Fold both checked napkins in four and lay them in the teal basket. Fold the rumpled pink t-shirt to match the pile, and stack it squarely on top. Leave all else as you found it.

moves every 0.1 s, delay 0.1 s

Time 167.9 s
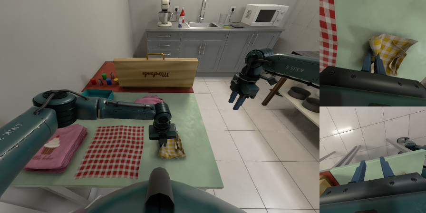C543 R584595355500600499500499400040e614532286 L504632325503600500600497507009e432555308 E500543

L506482500500499502500e507489503
L506481500500498502500e507489503
L506480500500495502500e508488503
L506478501500491501500
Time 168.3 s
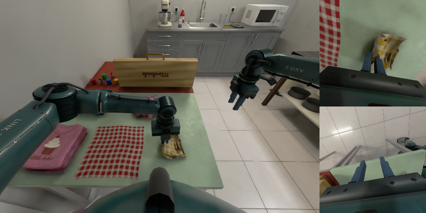C543 R584596355500600499500499400040e614532286 L506625325501600500600499509009e435551309 E500543

L507477502500488500500
L508476502500488500500
L508476503500488500500
L509474504500488500500
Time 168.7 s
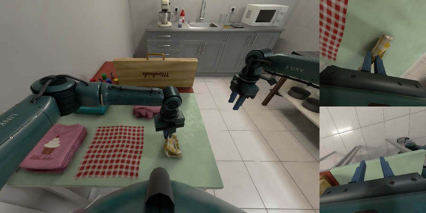C543 R584596355500600499500499400040e614532286 L509615326500600500597500524009e437546310 E500543

L510473504500488500500
L509474504500489500500
L506484503
L502494501500498500500
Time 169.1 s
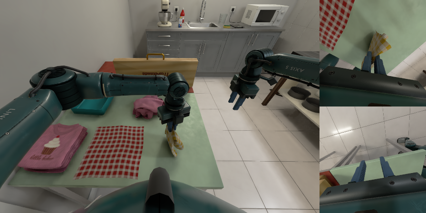C543 R583596355500600499500499400040e614532287 L513604327500600500592500540009e440541310 E500543

hold
hold
hold
hold
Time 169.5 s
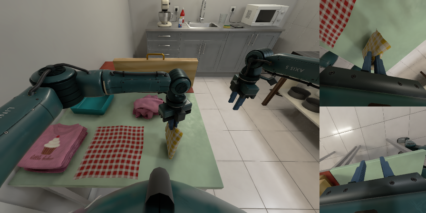C543 R583596355500600499500499400040e614532286 L514602327500600500591500542009e441541310 E500543

hold
hold
hold
hold
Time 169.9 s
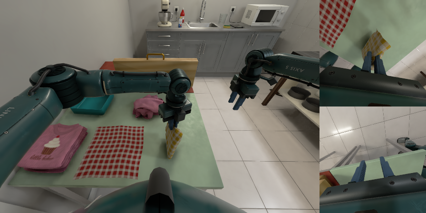C543 R584596355500600499500499400040e614532286 L514602327500600500591500542009e441541310 E500543

hold
hold
hold
hold
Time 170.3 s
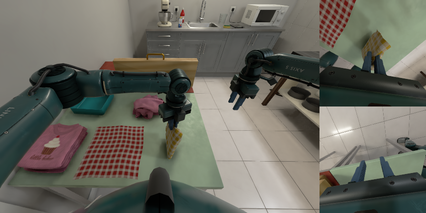C543 R584596355500600499500499400040e614532286 L514602327500600500591500542009e441541310 E500543

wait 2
L493491503501494500500
L486482506503488499500
Re500500500 L482478508504486499500e482484499
R500500500 L481479508504486500500e482484498
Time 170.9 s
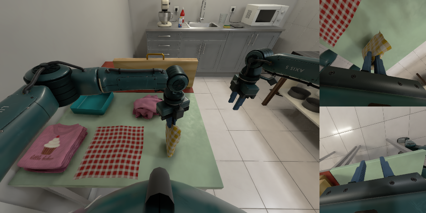C543 R583596355500600499500499400040e614532286 L511599329500600502587499549009e437539310 E500543

L481481509504486500500e481486497
L480482510504486499500
L478484511503486499500
L477486512503486500500
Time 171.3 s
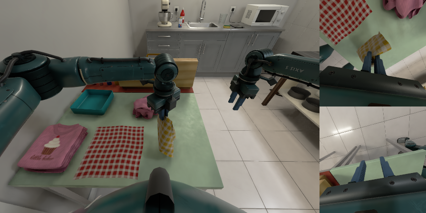C543 R584596355500600499500499400040e614532286 L503591332500600508575494566009e429533309 E500543

L476490513504486500497
L475492513504486499500
L473495513505488498500
L472497514507491498500
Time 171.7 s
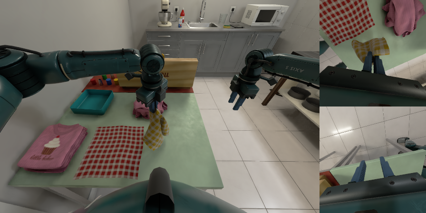C543 R584596355500600499500499400040e614532286 L493586338499599513560490579007e421530307 E500543

L471498515508492498500e474498490
L470498516508492498500e475497489
L469498518508492498500e473498487
L467498519508493497500
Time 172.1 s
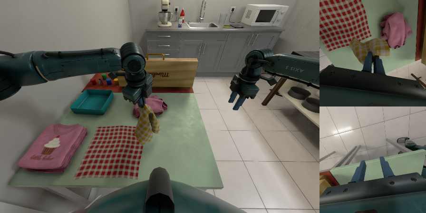C543 R584596355500600499500499400040e614532286 L480585344500597524549479585007e410530303 E500543

L466498519508493497500
L465498520508492498500
L464498522508492498500
L462499523508492498500
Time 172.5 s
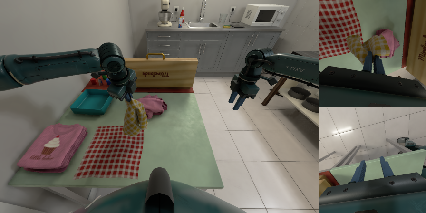C543 R584596355500600499500499400040e614532286 L466584352501594535538467587006e400531297 E500543

L461499523508492497500e478502483
L459499524508492497500
L458499525508492498500
L458500526508492498497
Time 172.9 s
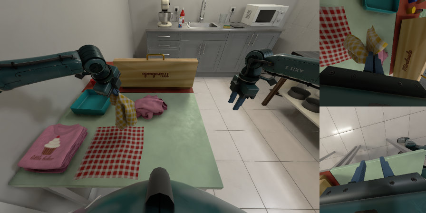C543 R584596356500600499500499400040e614532287 L450584362500589546526456586002e391533290 E500543

L457499527508492497500
L456499527508493497500
L453499529508493498505e491504490
L456500527508492498500e494501493
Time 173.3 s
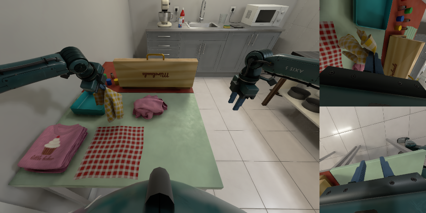C543 R584596355500600499500499400040e614532287 L431583373497583556515445582002e385536284 E500543

L473500517
L490499506
L499499500501500500500
hold
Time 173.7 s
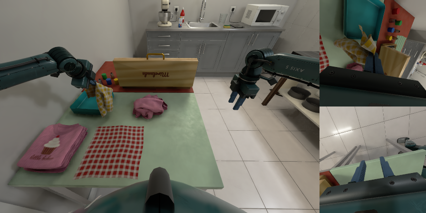C543 R584596355500600499500499400040e614532286 L419583381495579561508439579002e383536283 E500543

L501500500
hold
hold
L500500500
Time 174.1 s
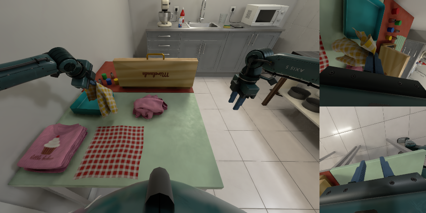C543 R584596355500600499500499400040e614532286 L419583381495579561508439579002e383536282 E500543

hold
hold
hold
hold
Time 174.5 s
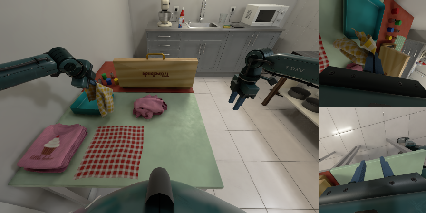C543 R584596355500600499500499400040e614532286 L419583381495579561508439579002e383536282 E500543

hold
hold
hold
hold
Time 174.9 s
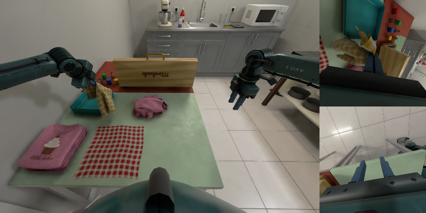C543 R584596355500600499500499400040e614532286 L419583381495579561508439579002e383536282 E500543

hold
hold
hold
hold
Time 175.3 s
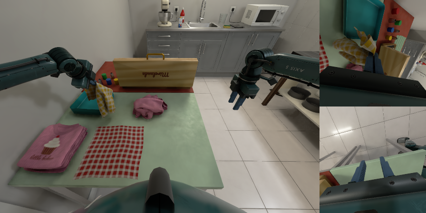C543 R584596355500600499500499400040e614532286 L419583381495579561508439579002e383536282 E500543

L503499498499501500500
L518494491497505502500
L535488483494509504500
L543486478492512505500
